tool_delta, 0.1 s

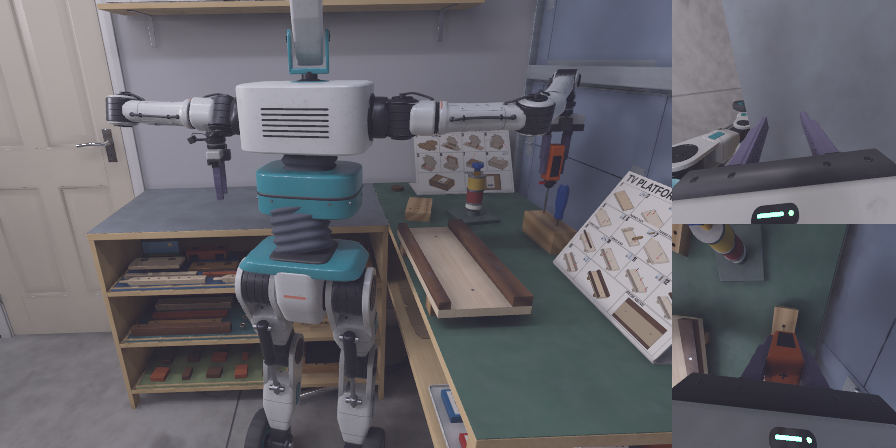R 653 322 1252, 0 100 -2, 100 0 3, 42. L -423 440 1459, 0 100 0, -6 0 100, 60. Base. Camera 542, -1 36 93, 100 2 0

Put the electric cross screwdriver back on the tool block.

R500500514500500500490 L500500500
